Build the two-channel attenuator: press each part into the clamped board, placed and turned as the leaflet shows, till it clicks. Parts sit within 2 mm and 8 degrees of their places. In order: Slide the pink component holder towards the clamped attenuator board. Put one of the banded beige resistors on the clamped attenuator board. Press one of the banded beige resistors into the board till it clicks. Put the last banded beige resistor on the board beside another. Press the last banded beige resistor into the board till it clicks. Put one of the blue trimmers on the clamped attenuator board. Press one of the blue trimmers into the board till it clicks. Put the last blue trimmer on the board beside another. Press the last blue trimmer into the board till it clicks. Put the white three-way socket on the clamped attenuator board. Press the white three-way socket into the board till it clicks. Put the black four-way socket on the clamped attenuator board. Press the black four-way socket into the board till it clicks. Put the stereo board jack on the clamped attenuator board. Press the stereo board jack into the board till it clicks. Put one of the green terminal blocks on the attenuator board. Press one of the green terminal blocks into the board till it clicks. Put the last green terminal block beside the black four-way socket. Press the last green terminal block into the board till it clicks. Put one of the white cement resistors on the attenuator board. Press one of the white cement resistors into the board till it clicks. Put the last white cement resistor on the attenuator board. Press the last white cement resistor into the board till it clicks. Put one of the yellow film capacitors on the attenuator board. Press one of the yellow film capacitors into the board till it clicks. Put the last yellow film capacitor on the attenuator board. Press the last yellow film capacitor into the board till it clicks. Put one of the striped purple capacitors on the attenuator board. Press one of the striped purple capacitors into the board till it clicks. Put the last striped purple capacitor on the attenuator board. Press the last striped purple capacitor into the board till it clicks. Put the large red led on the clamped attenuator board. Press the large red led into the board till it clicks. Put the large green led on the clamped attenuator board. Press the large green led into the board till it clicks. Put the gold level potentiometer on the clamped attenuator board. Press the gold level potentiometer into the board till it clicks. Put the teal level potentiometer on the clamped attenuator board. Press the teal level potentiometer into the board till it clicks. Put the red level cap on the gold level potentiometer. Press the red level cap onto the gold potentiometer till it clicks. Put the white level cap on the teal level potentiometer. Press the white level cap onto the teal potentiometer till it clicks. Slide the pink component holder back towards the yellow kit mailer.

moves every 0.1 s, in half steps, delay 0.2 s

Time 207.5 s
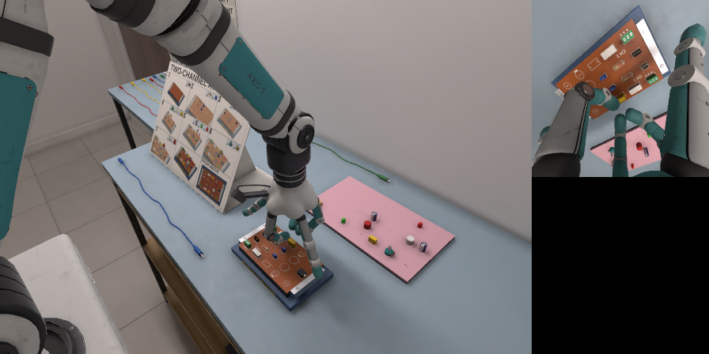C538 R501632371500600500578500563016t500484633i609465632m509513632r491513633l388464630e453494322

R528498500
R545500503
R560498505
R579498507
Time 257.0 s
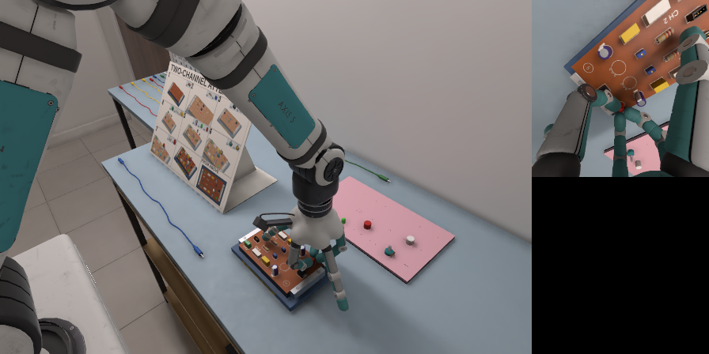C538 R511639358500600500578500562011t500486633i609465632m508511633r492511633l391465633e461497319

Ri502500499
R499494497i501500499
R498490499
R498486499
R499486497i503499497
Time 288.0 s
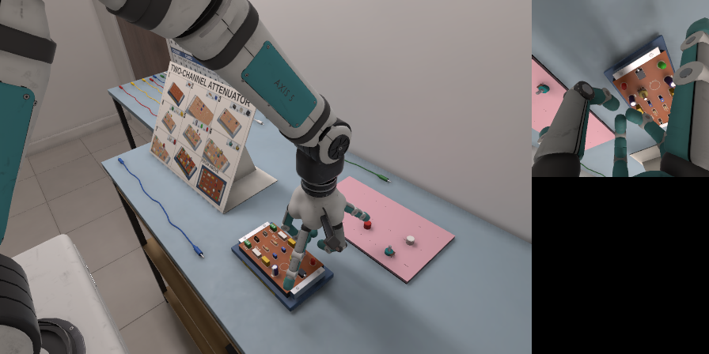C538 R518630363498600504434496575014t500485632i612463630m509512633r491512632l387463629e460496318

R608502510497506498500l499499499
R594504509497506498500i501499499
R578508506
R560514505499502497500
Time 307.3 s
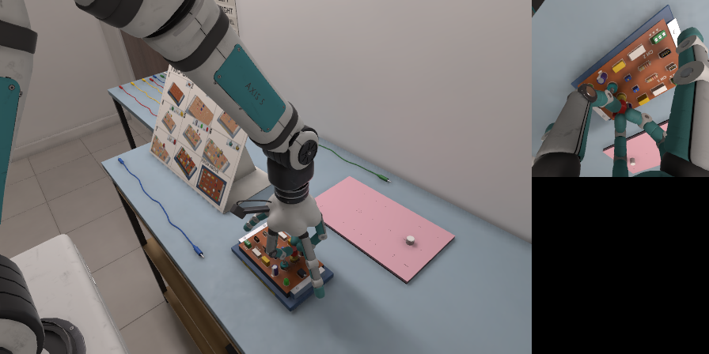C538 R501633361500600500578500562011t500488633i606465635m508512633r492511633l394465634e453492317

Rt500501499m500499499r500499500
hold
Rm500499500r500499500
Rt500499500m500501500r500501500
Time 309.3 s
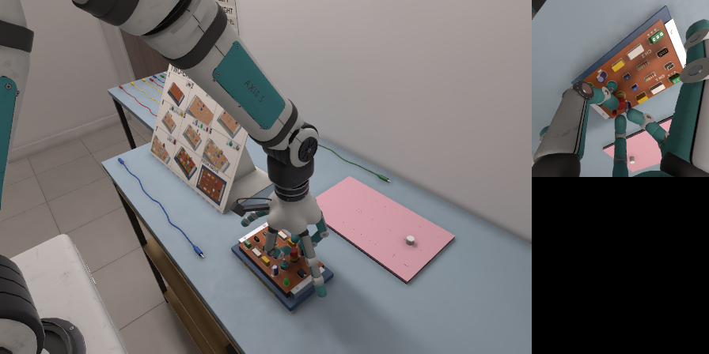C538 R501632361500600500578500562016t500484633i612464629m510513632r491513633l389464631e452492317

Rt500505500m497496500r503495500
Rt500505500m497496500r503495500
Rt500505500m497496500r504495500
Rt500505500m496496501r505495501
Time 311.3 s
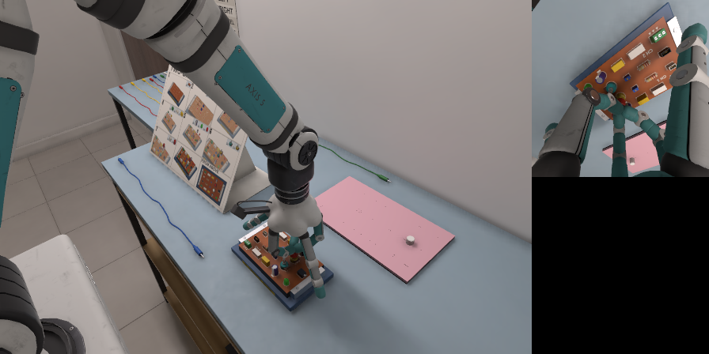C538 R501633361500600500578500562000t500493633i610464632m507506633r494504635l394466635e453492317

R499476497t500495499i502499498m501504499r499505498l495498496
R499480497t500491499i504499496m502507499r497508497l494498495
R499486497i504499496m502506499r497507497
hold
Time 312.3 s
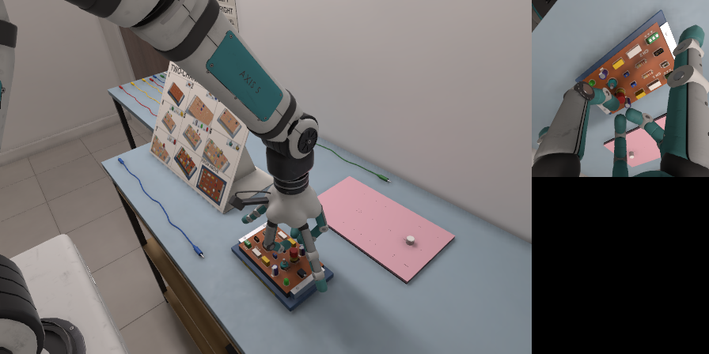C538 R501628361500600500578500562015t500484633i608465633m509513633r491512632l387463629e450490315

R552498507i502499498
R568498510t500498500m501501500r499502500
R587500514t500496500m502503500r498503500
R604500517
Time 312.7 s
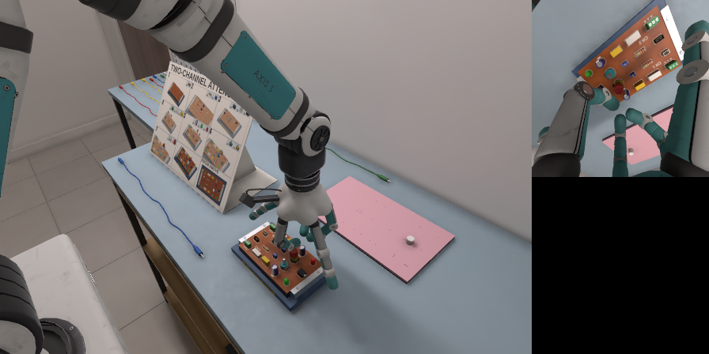C538 R510628363500600500578500562015t500484633i612464629m509513633r491512632l387463629e456494317

R613498520
R616498520
R608500517
R595500516
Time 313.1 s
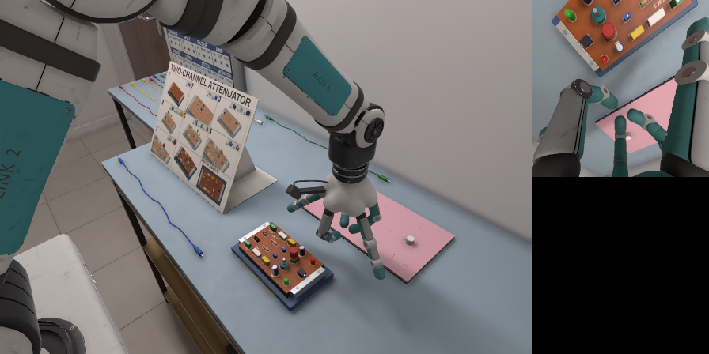C538 R533628367499600500578501562022t500480633i613463629m511515633r489515632l387463629e470504322

R582504514
R572510512
R561516510
R550520509
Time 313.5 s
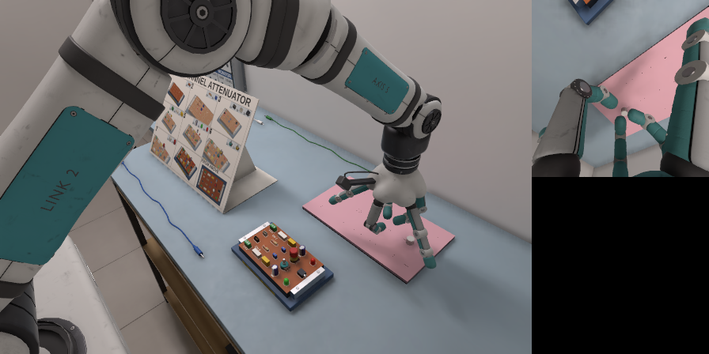C538 R554629371499600499578501562023t500480633i613463629m511516633r489515632l387463629e481516325

R536526505
R524528503
R513526501
R505520499
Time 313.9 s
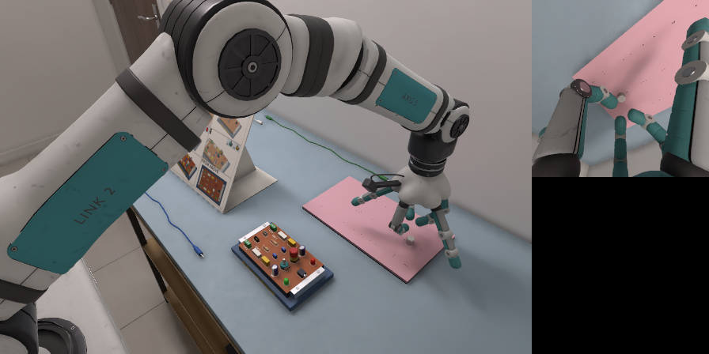C538 R564635373499600499578501562023t500480633i613463629m511516633r489515632l387463629e487526327

R501510498
hold
hold
R498498499
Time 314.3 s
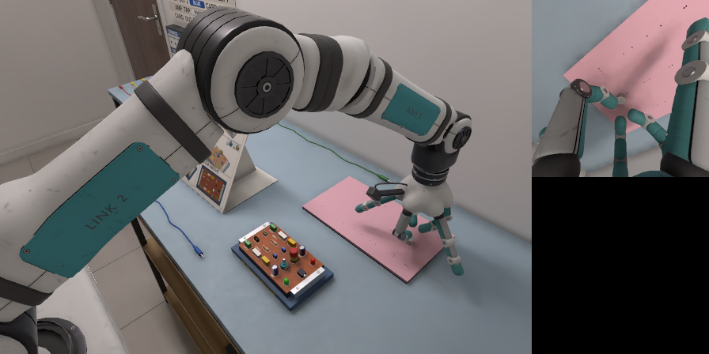C538 R566638373500600500578500562023t500480633i613463629m511516633r489515632l387463629e488528328

R498500499
R498508499
R499516497
R501520498
R499520497
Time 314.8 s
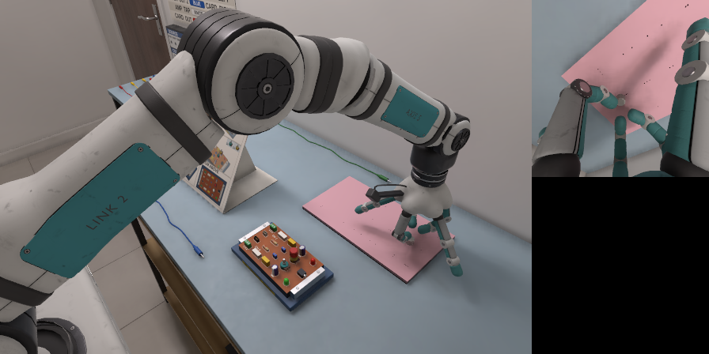C538 R566641373500600500578500562023t500480633i613463629m511516633r489515632l387463629e488529328

R498516499
R498508499
R498502499
hold
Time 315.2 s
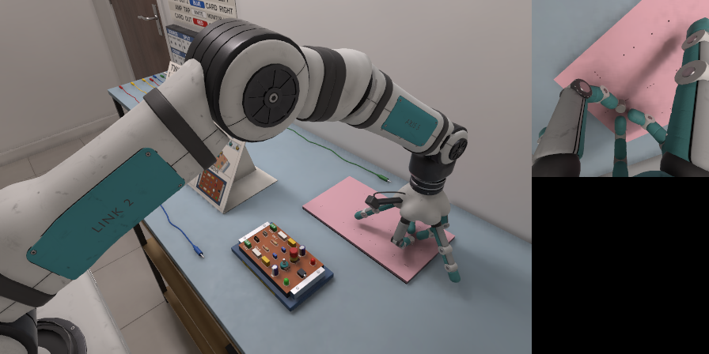C538 R566644374500600500578500562023t500480633i613463629m511516633r489515632l387463629e489531329

hold
Rt500504500m498497500r502498500
Rt500505500m497496500r503496500
Rt500505500m497496500
Rt500505500m497496500r503496500
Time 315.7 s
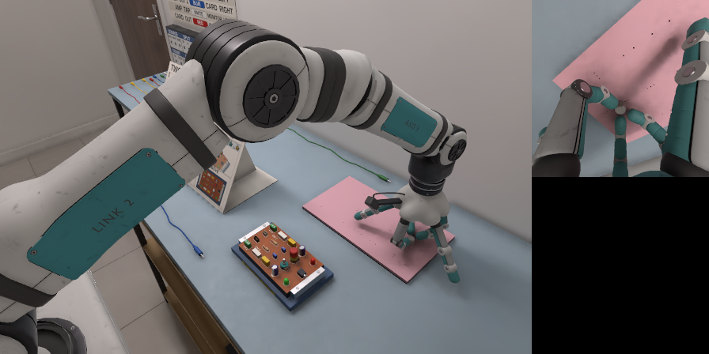C538 R566644374500600500578500562018t500483633i613463629m510514633r490514632l387463629e489531329

Rt500505500m497496500r503496500
Rt500505500m497495500r503496500
Rt500501498i498501501m499499498r500499498l502501502
Ri497501503r500499498l503501503
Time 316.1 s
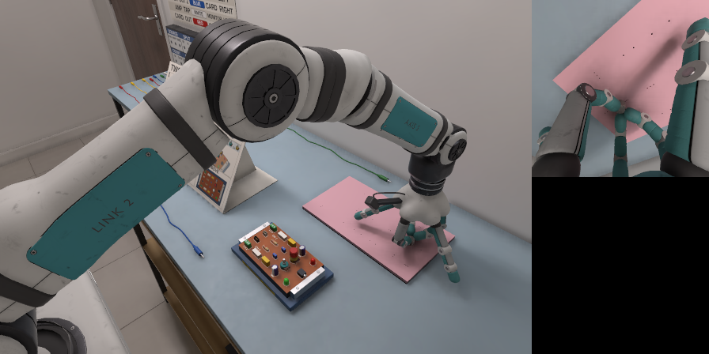C538 R566644374500600500578500562011t500487634i613463629m508511634r492511634l387463629e489531329

Ri496502504
Rt500501499i496501503l503501502
Ri498501502
Ri499500501
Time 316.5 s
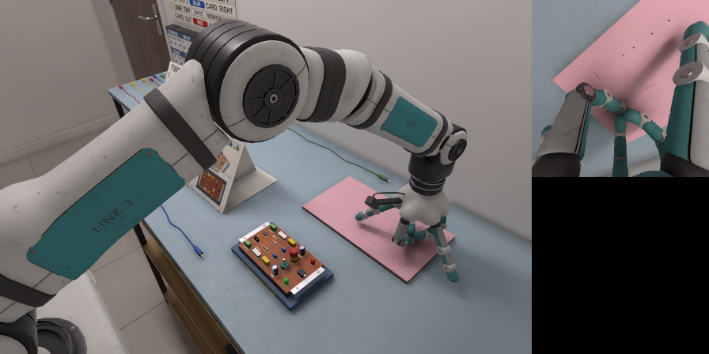C538 R566644374500600500578500562011t500487632i609465633m508511632r492511632l390464632e489531329

Ri499500501l502501502
R499492497i499500500
R499478497
R497462498i500500499m500500501
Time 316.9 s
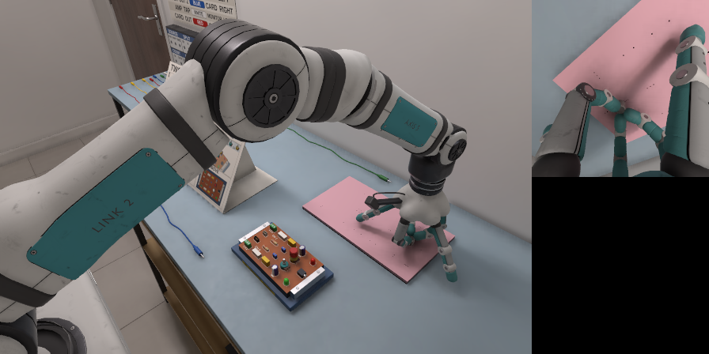C538 R566644373500600500578500562011t500487632i607465634m508511632r492511632l392465633e489531329

R492452498i499500501
R484452495
R479456492m499499499r501499499
R473462491
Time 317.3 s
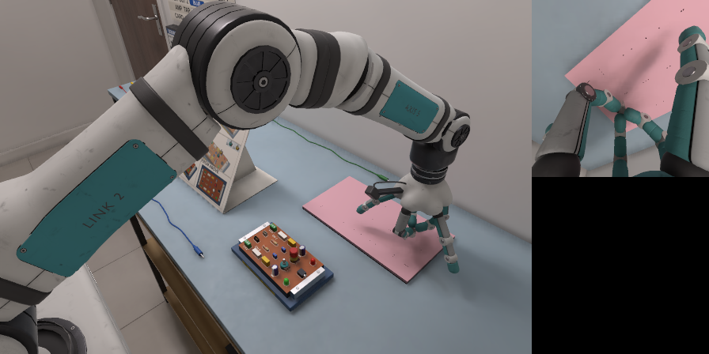C538 R564635373500600500578500562011t500487632i607465634m508511633r492511632l393466635e486524327

R464466490
R455472490
R450476487
R444482485
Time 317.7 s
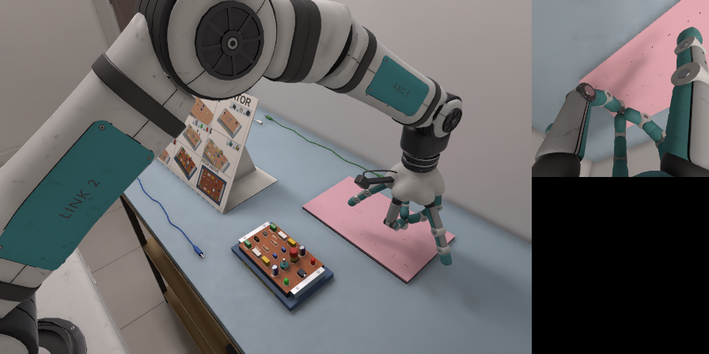C538 R556628371500600500578500562011t500487632i606465635m508511633r492511632l393466635e480515325

R437490484
R427494482
R414496477
R400498473
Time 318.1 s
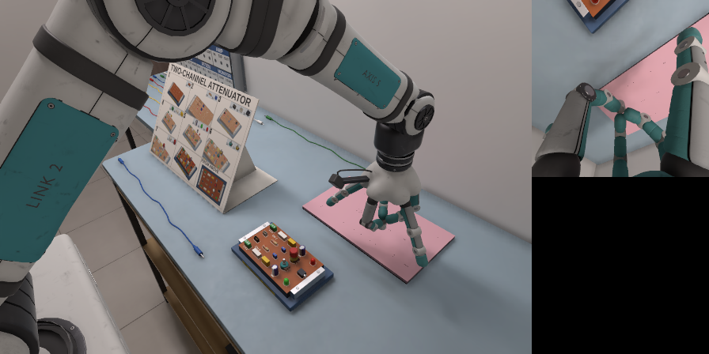C538 R542625368500600500578500562011t500487632i606465635m508511633r492511632l393466635e472505322

R386498472
R385498471
R389500472
R401504474
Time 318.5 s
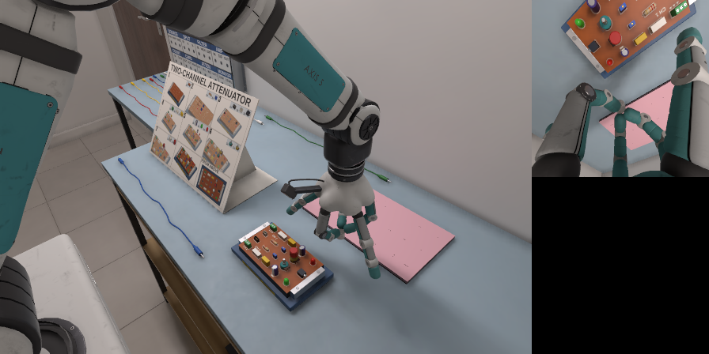C538 R518625363501600500578500562010t500487632i606465635m508511633r492511632l393466635e458494317

R417508479
R436514483
R456518488
R475520492
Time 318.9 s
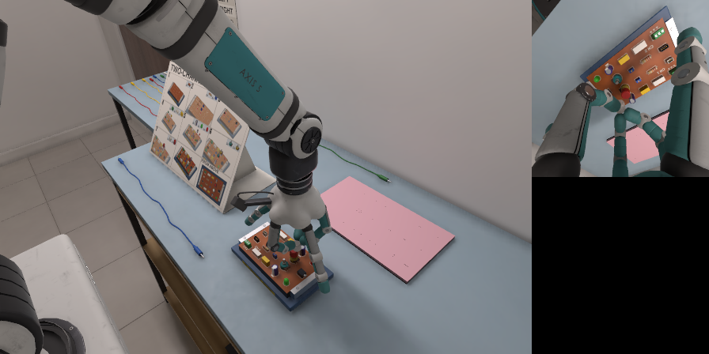C538 R500628358501600500578500562010t500487632i606465635m508511633r492511632l393466635e448489313

R490518494
R498514496
hold
hold
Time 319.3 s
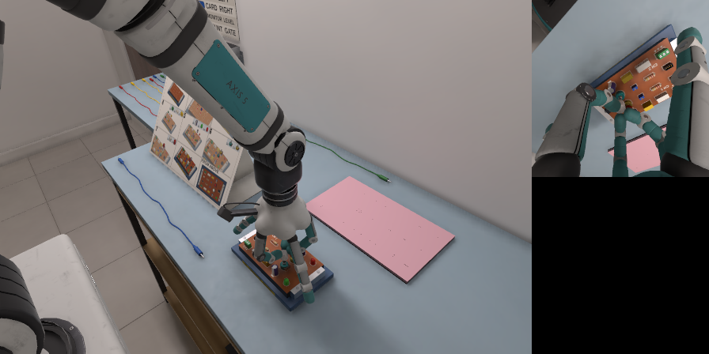C538 R496632357500600500578500562010t500487632i606465635m508511633r492511632l393466635e449490314

hold
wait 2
R499500497502500501500
R499502497
R499504497
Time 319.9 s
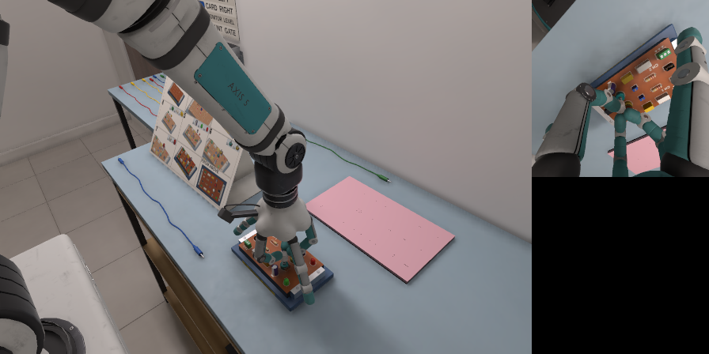C538 R496632357500600500578500562010t500487632i606465635m508511633r492511632l393466635e449490314

R501504498
R499504497
R499502497
hold
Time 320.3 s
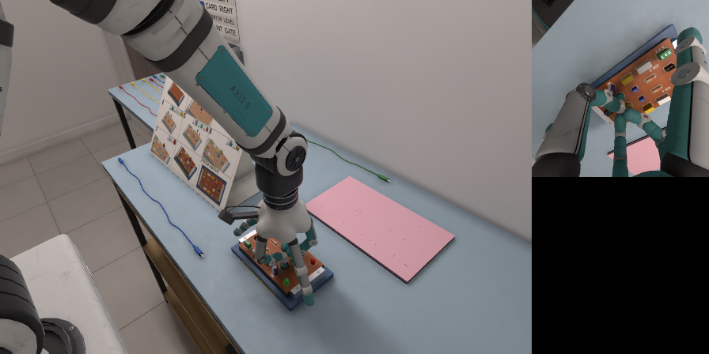C538 R496633358499600500578500562010t500487632i606465635m508511633r492511632l393466635e450490315

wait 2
Rt500501500r501500500
Rt500499500m500501500r500501500
Rm501501500r499501500
Rt500498500r499501500
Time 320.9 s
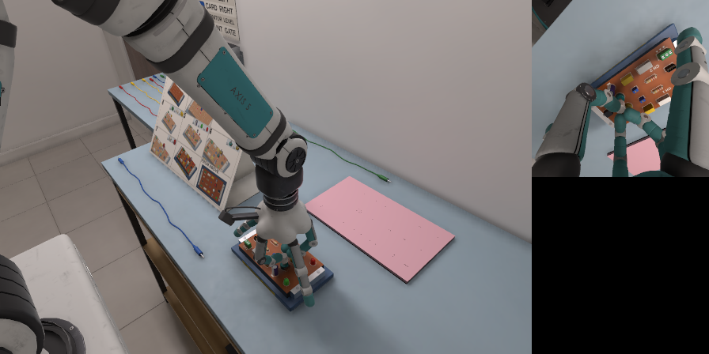C538 R496633357499600500578500562011t500487633i606465635m508511633r492511632l393466635e450490315

Rt500496500i503499498m503503500r498503500l498499498
Ri505499496m502503500l496499496
Ri505499496l495498496
Ri504499497
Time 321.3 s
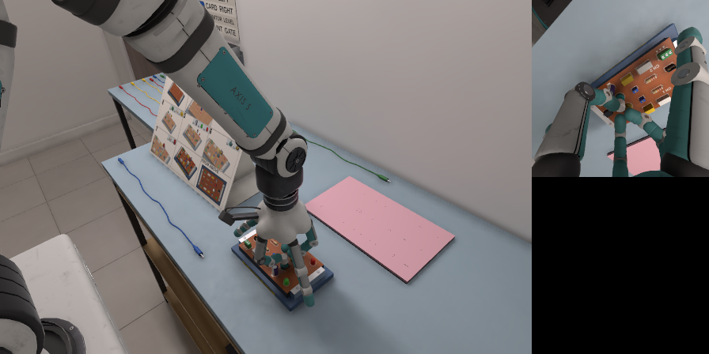C538 R496633357499600500578500562015t500484632i608465634m509512633r491513632l393465634e450490315

R499496497l497499498
R499494497
R500492496i502499498
R500492496
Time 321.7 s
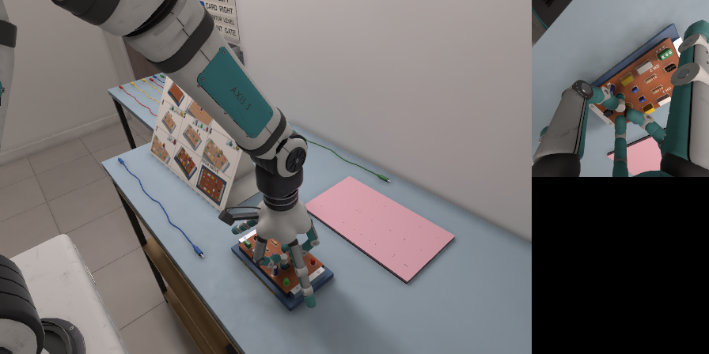C538 R496633357499600500578500562019t500482632i611464631m510514633r490514632l387463629e450490315

R499494497l499500499
Ri501500499
Rt500501500m499498500r501499500
Rt500505500m497496500r503496500
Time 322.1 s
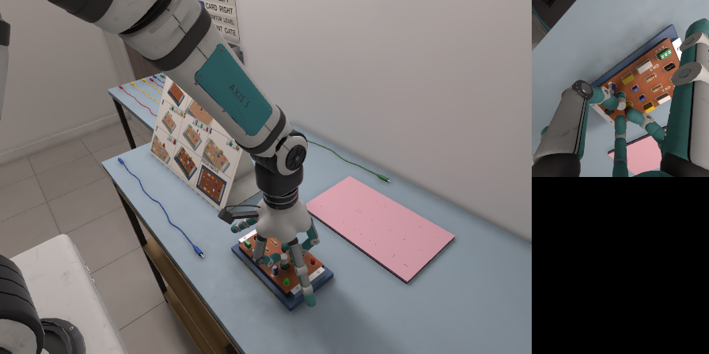C538 R496632357499600500578500562019t500482632i613463629m510514633r490514632l389464631e449490314

Rm497496500l498499498
Rt500505500m497496500r503496500
Rt500505500m497496500r503496500
Rt500505500m497496500r503496500
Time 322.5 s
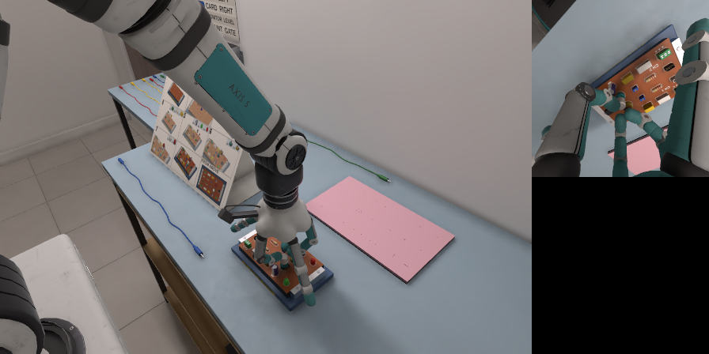C538 R496632357499600500578500562010t500487632i613463629m508510633r492511632l388464630e449490314

Rt500505500m497495499r503496500
Rt500505500m495495501r504495500
Rt500504500m495495501r505495501
Rt500501499i498501502m497498498r503498498l501500500
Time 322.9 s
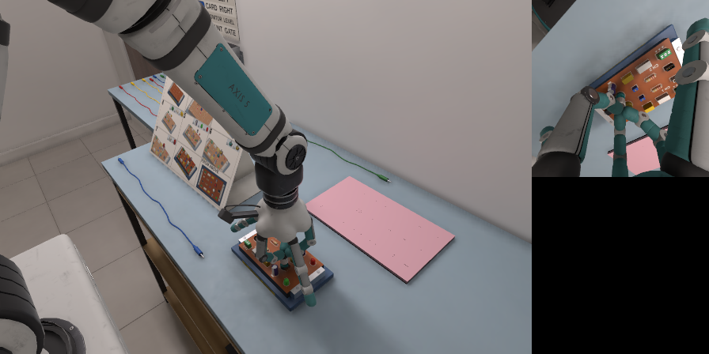C538 R496632357499600500578500562001t500493633i613463629m506506634r494507634l388464630e449490314

R499500497t500502498i497501503m496497496r504498496l502501501
R499504497t500503497i496501504m496497496r504498496l502501502
R499508497t500503499
R499510497t500503499i499500501l499499499
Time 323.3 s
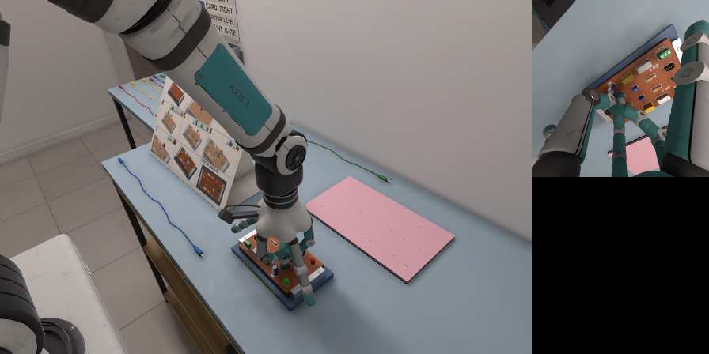C538 R496633357499600500578500562000t500493633i611464631m506505635r494505634l392465634e450490315

R499514497m496498498
R498518496r503498498
R498520496
R498522496r504499499
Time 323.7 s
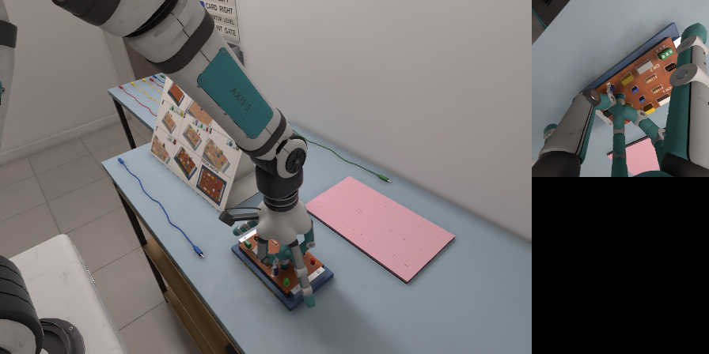C538 R497634357500600501578500562000t500494633i609464632m506504634r494505633l392464633e450490315

R498520496l499500499
R498510496
R498502496
R498492496
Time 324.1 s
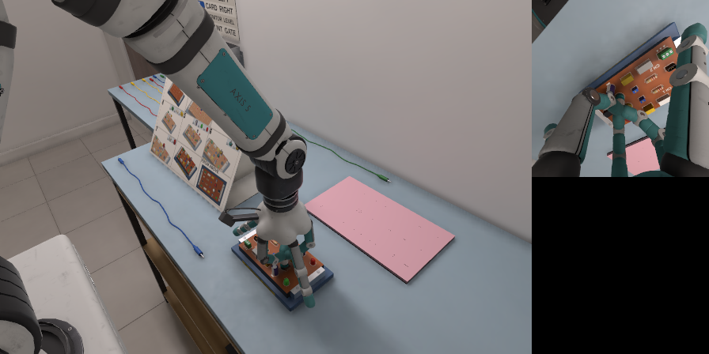C538 R497634357500600501578500562000t500493633i609464632m506504633r494505633l393465634e450491315

R498484496l497499497
R499478497t500500498m498500498r502500498l496499497
R499476497t500494499i502499498m501505498r499504498
R500480496t500491499i503499497m504508499r497507499l494498494
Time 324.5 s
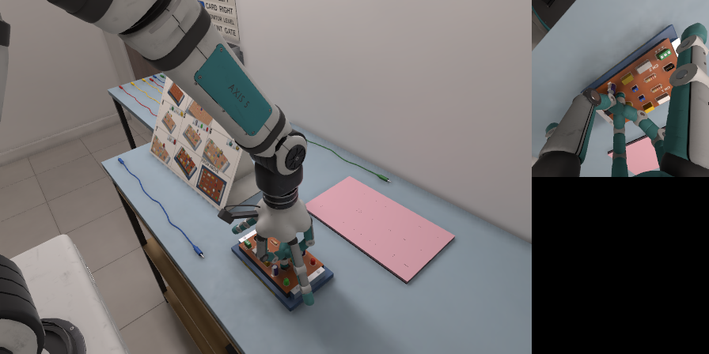C538 R496631357500600500578500562000t500494634i609464632m506505635r494506635l393465634e449489314

R499486497t500492500i503499497m503507499r497507499l496499496
Rt500495500i503499497m502505499
Ri503499497
hold
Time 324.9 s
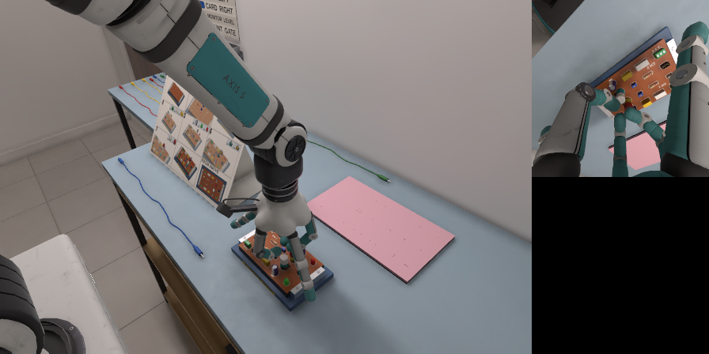C538 R496628357500600500578500562014t500485633i610464631m509512633r491512633l388464630e447488312

hold
R515496502500504500500
R533494508499512502500
R552494514498526503500
R567496521498540503500
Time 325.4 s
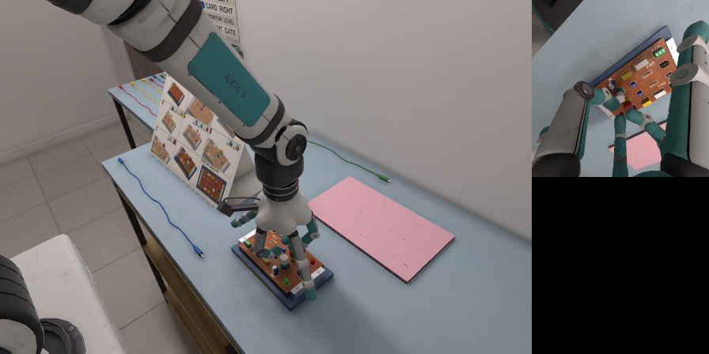C538 R499628358499600500580500560016t500484633i611464631m509513633r490513633l387464629e449489313

R570498523498548503500
R568498522498554503500
R565498520500556504500
R562498518499554506500
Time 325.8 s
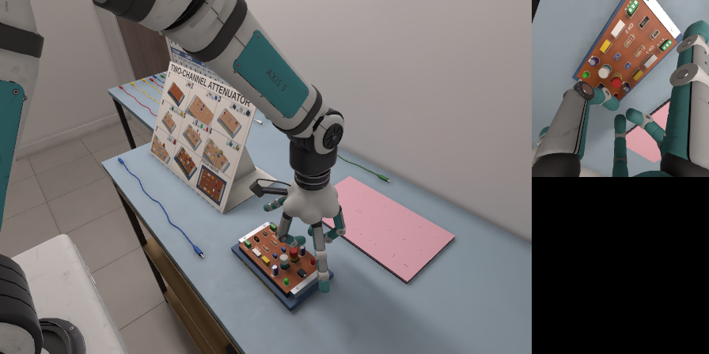C538 R513627363496600499595504532016t500484633i611464631m509513633r490513633l387464629e459495318

R559498518499554506500
R559498518501556505500
R557498517502554504500
R557500517502554504500
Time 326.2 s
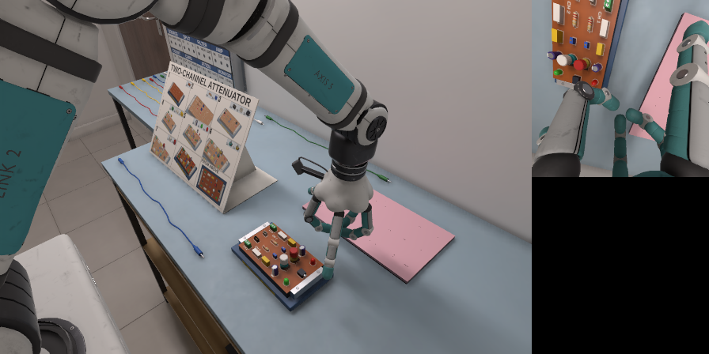C538 R527627368491600501599509490016t500484633i611464631m509513633r490513633l387464629e468502321

R562500518502556504500
R565500520504554505500
R571500521504554505500
R575504523504552505500
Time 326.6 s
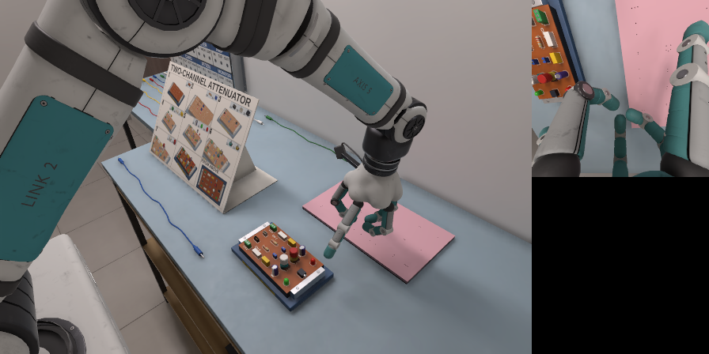C538 R540627372488599506585513450016t500484633i611464631m509513633r490513633l387464629e476510323

R568510522503540502500
R557516517503524499500
R537518512503510499500
R518516506
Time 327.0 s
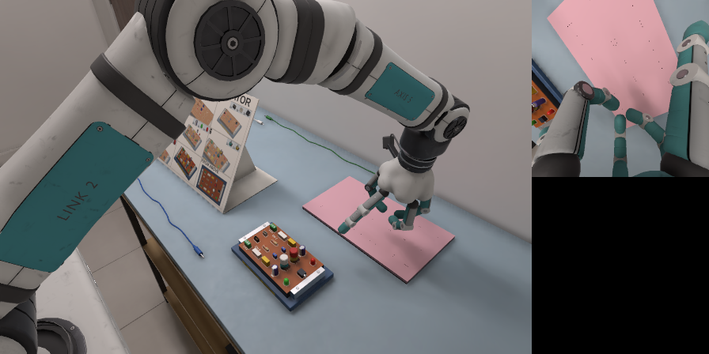C538 R556629378488599513563517424016t500484633i611464631m509513633r490513633l387464629e485521325

R506508501
hold
hold
hold
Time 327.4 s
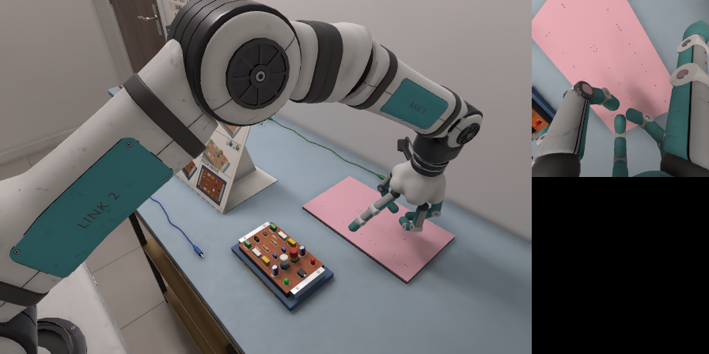C538 R560632379489598514561518423016t500484633i611464631m509513633r490513633l387464629e487524326

Rt500495503m503503503r498503503
Rt500472513m516522514r484522514
Rt500440514m539553514r461554514
Rt500415496i502500498m548566501r452567501
Rt500432487m545562484r456561484
